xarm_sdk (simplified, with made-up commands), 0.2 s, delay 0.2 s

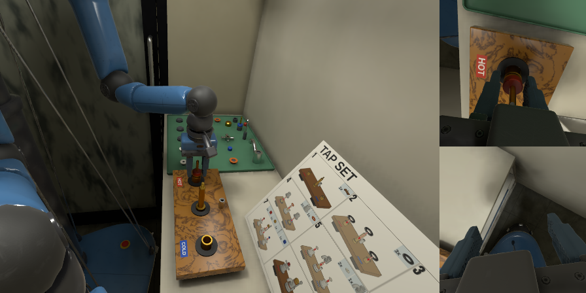R 344 -463 133, 18 -16 -97, -68 -73 0, 94. L 425 -7 81, 0 0 -100, 98 18 0, 34. Base. Camera 433 -507 511, 8 83 -56, 99 -2 11
right.set_servo_cartesian([343.6, -462.8, 132.5, -179.7, -14.3, -42.9])
right.set_gripper_position(850)
left.set_servo_cartesian([424.7, -7.0, 80.8, -179.8, -0.2, 100.1])
left.set_gripper_position(309)
base.move(0.0, 0.0, 0.0)

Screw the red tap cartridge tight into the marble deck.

right.set_servo_cartesian([343.7, -462.8, 132.5, -179.7, -14.3, -42.9])
left.set_servo_cartesian([424.9, -7.0, 81.3, -179.8, -0.2, 122.2])
left.set_gripper_position(155)
base.move(0.2, 0.0, 0.0)
